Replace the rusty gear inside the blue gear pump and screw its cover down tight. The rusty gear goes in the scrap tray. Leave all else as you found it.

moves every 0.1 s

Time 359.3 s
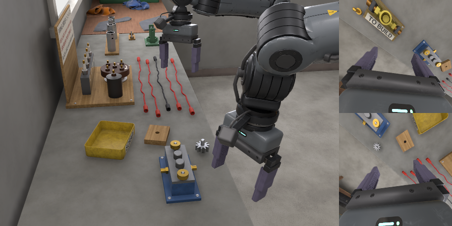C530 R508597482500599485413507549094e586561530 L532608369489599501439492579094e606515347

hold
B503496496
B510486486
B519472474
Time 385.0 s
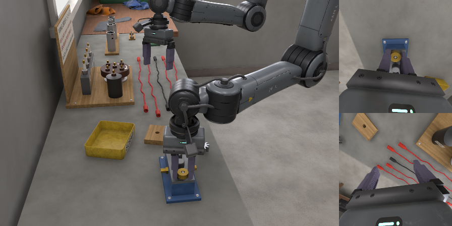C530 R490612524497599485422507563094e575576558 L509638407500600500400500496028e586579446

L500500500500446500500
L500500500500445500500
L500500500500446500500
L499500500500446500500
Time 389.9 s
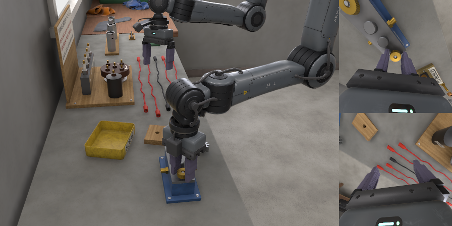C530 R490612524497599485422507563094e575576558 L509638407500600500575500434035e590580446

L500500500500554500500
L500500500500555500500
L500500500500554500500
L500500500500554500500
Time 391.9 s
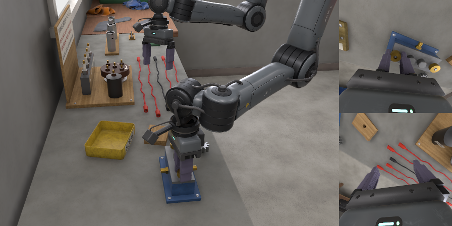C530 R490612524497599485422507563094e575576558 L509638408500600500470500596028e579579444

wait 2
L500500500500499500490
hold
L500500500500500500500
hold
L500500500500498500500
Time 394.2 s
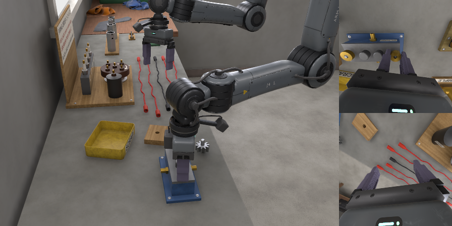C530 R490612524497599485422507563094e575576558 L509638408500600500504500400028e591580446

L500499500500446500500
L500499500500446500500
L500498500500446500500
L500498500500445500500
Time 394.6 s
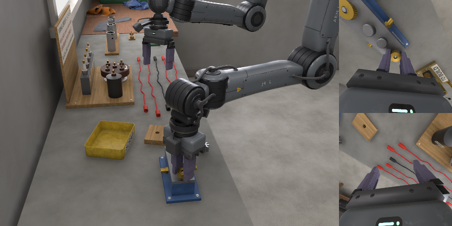C530 R490612524497599485422507563094e575576558 L509638408500600500569500428028e590580444

L500498500500445500500
L500498500500446500500
L500498500500446500500
L500498500500446500500
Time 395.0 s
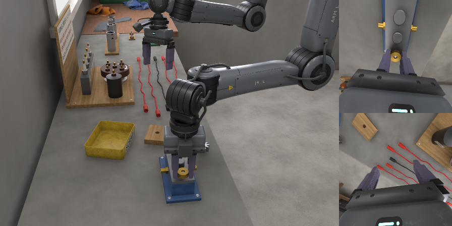C530 R490612524497599485422507563094e575576558 L509638408500600500599500514028e587579442

L500498500500446500500e488498489
L500498500500446500500
L500498500500445500500e492498492
L500498500500445500500e499499496
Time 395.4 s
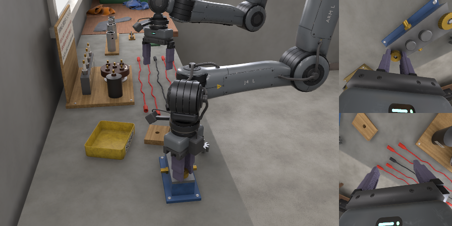C530 R490612524497599485422507563094e575576558 L509638408500600500556500583028e583579439

L500497500500446500500e501500496
L500497500500446500500e501500496
L500499499500446500500e500500498
L500500500500449500500e501500500
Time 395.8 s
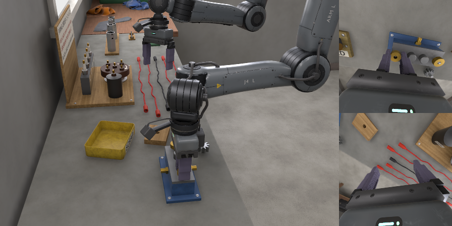C530 R490612524497599485422507563094e575576558 L509637407500600500476500597028e583579438

L500500500500465500500
L500500500500483500500
L499500500500494500500e502501500
L500500500
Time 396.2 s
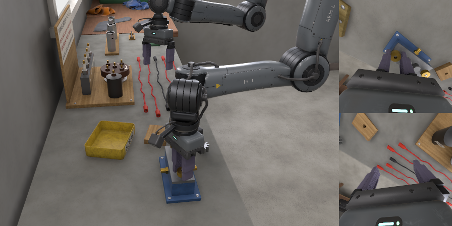C530 R490612524497599485422507563094e575576558 L508637408500600500445500583028e583579438

hold
hold
L500493500
L500485500500501500500
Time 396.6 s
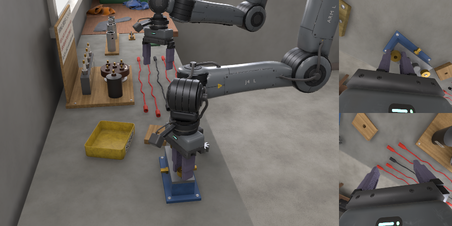C530 R490612524497599485422507563094e575576558 L509636408500600500445500584028e584579436

L500481498500504500500
L500482497500510500500
L501490495500521500500
L501500492501532500500
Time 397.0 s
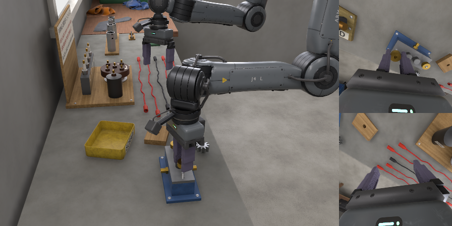C530 R490612524497599485422507563094e575576558 L509629406500600499461501592028e587578429

L501505490500540500500
L501505489500546500500
L502505487500548500500
L502505487500549500500
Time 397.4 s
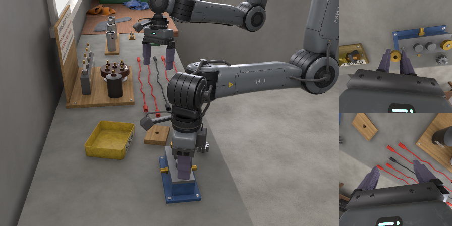C530 R490612524497599485422507563094e575576558 L509631401500600500527500596028e587579436

L502506488499549500500
L502506488500549500500
L501505487500549500500
L501505487500548500500
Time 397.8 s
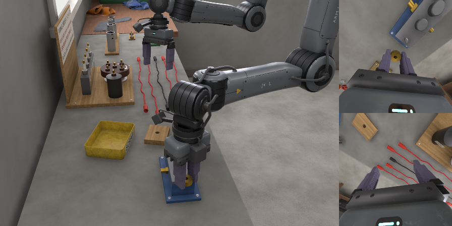C530 R490612524497599485422507563094e575576558 L510634396500600500586500552028e587579440

L502507488500548500500
L502510488500548500500
L501517489500544500500
L501525490500537500500
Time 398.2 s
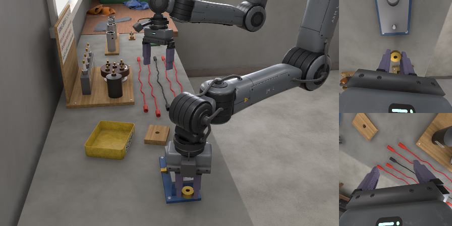C530 R490612524497599485422507563094e575576558 L511638391500600500600500490028e585579442

L501530494500526500500
L501530496500515501500
L500523498500506501500
L500515499500502500512
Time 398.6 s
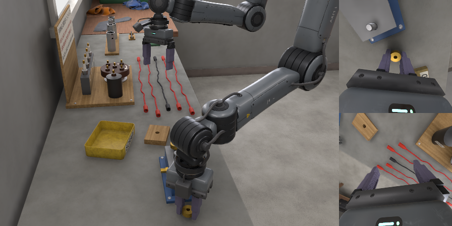C530 R490612524497599485422507563094e575576558 L511652389500600500590500457028e583579441

L500507500
hold
hold
hold
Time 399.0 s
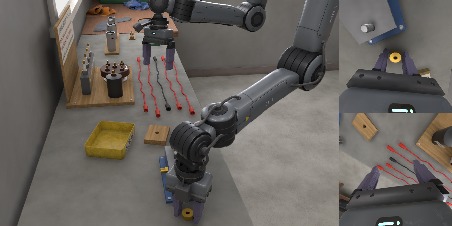C530 R490612524497599485422507563094e575576558 L511654389500600500590500457040e583579441

hold
L500491500
L500480500
L499467501499504502500
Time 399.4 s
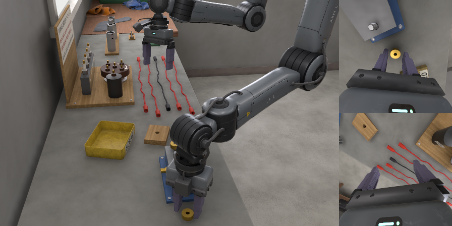C530 R490612524497599485422507563094e575576558 L511647389500600500590500456040e584579441

L498458504497511505500
L497463508496521506500
L497474512495531506500
L497486516495539504500
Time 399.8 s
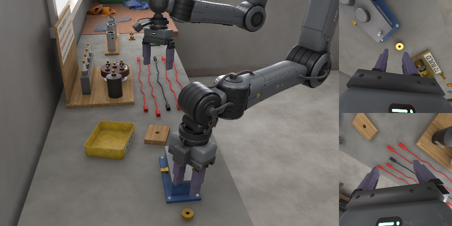C530 R490612524497599485422507563094e575576558 L510633393489599495567503426040e589580447

L497495518495544500500
L497499519495547498500
L497499519495547498500
L498499520494547498500
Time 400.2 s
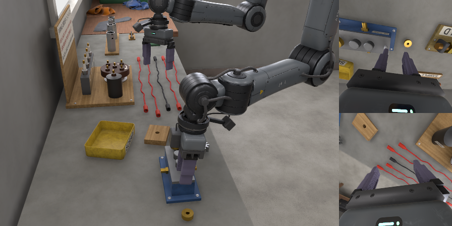C530 R490612524497599485422507563094e575576558 L509632401488599495502495400040e592580449

L497499519494547498500
L497499518495547498500
L497499519495547498500
L497499520494546498500
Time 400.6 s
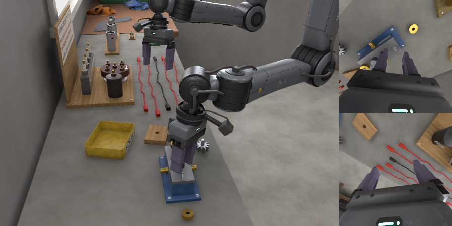C530 R490612524497599485422507563094e575576558 L507632410488599495435488425040e593580449

L497499519494546498500
L498499519494547498500
L497499519494547498500e492499496
L497499519494546498500e490499496
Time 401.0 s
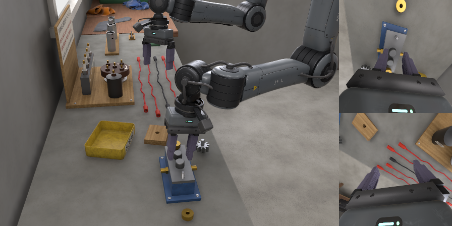C530 R490612524497599485422507563094e575576558 L507631417487599494403486480040e592580446

L497499519494546497500e495499499
L498499519494546497500e499499501
L498499520494546498500e501500500
L497499519494546498500e502500500
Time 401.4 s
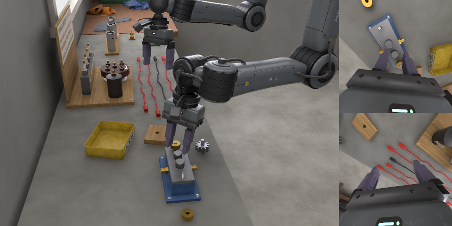C530 R490612524497599485422507563094e575576558 L505631427486599494418492557040e591580445

L497500519494547497500e502500500
L497499519493546497500e501500499
L497499518493545498500e501501498
L498499516495540498500e500500499
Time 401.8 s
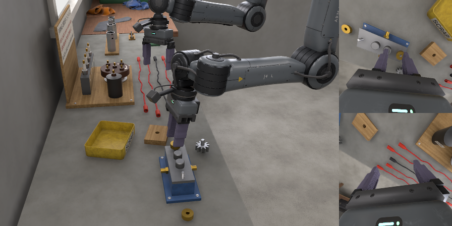C530 R490612524497599485422507563094e575576558 L504630435486599494474503597040e592580445

L498500513496533498500e499499500
L499504510498523497500e497500500
L500508505500512497500e497501502
L500506503500505498500
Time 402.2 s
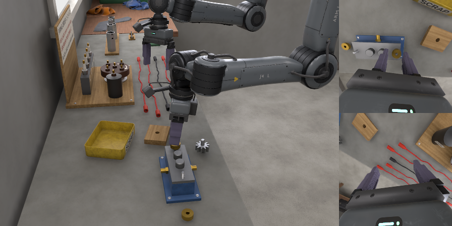C530 R490612524497599485422507563094e575576558 L504632439488599495504505600040e591580445

hold
hold
hold
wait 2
L501502500502500496496
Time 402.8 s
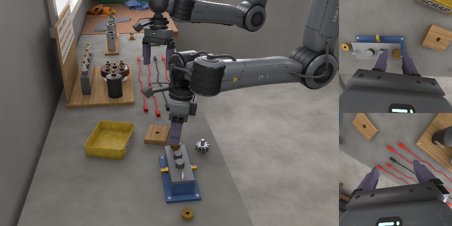C530 R490612524497599485422507563094e575576558 L504633438489599495504506600040e591580445

L502505501503500493500
L502509503503500492500
L503512501503500493500
L501512501
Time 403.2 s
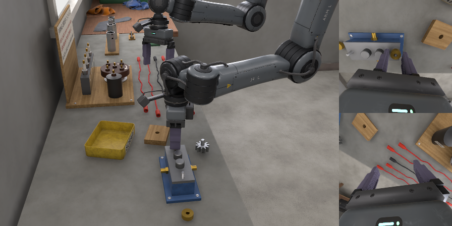C530 R490612524497599485422507563094e575576558 L505637439500600500505500600036e584579453

L500511500
hold
L500502500
L500500501500500500500
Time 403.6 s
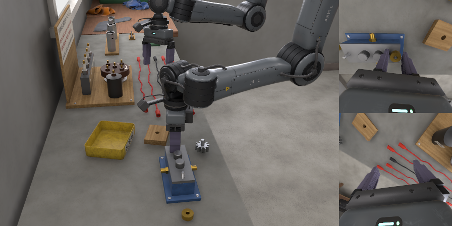C530 R490612524497599485422507563094e575576558 L504639439500600500505500600036e584579449

L501500500500500500483
L500500500
hold
hold
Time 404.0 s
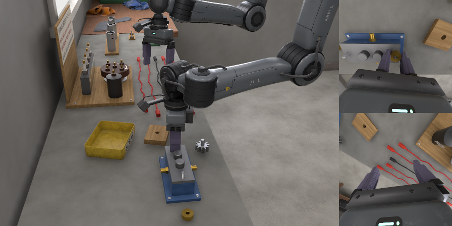C530 R490612524497599485422507563094e575576558 L505639439500600500505500600028e585579449

hold
hold
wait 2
L500500500500488500500
L500500500500474500500
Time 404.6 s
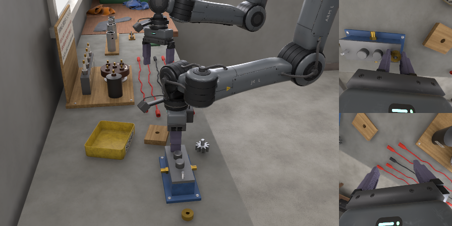C530 R490612524497599485422507563094e575576558 L505639439500600500492500600028e585579449

L500500500500460500500
L500500500500450500500
L500500500500446500500
L500500500500446500500
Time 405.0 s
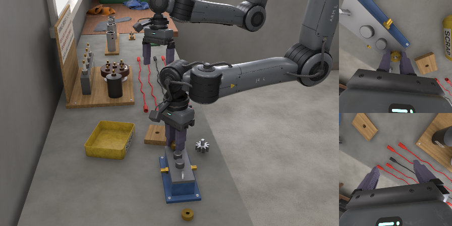C530 R490612524497599485422507563094e575576558 L505639439500600500426500567028e589580449

L500500500500446500500
L500500500500446500500
L500500500500446500500
L500500500500446500500
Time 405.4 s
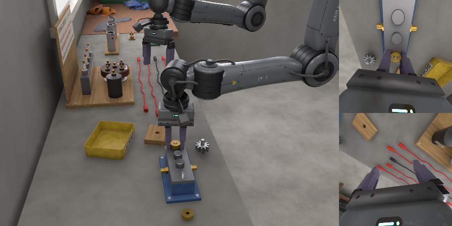C530 R490612524497599485422507563094e575576558 L505639439500600500401500490028e593580448

L500500500500445500500
L500500500500446500500
L500500500500446500500
L500500500500446500500
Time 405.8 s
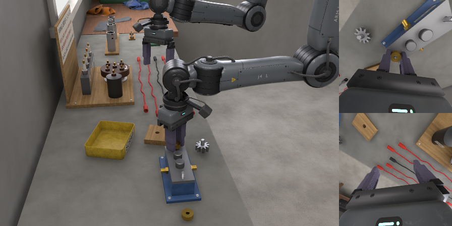C530 R490612524497599485422507563094e575576558 L505639439500600500441500419028e595580447

L500500500500445500500
L500500500500445500500
L500500500500446500500
L500500500500446500500
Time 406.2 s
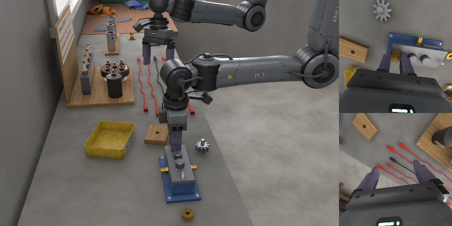C530 R490612524497599485422507563094e575576558 L505639439500600500520500402028e594580446

L500500500500445500500
L500500500500446500500
L500500500500446500500
L500500500500446500500
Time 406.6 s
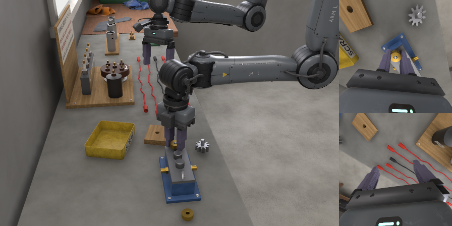C530 R490612524497599485422507563094e575576558 L505639439500600500586500450028e592580445

L500500500500446500500
L500500500500445500500
L500500500500445500500e484499496
L500500500500446500500
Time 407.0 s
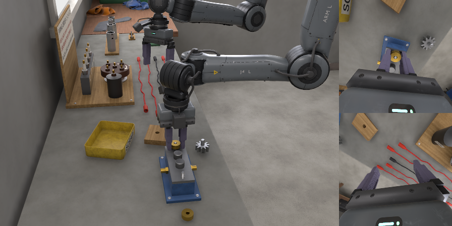C530 R490612524497599485422507563094e575576558 L505639439500600500595500531028e587579444

L500500500500446500500e492499498
L500500500500446500500e500499500
L500500500500445500500e501500500
L500500500500445500500e500500499
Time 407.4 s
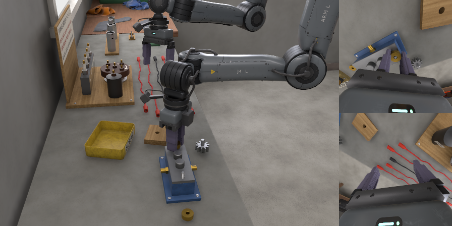C530 R490612524497599485422507563094e575576558 L505639439500600500541500591028e585579443

L500500500500446500500e500500499
L500500500500449500510e500500500
L500500500500465500507
L500500500500483500500
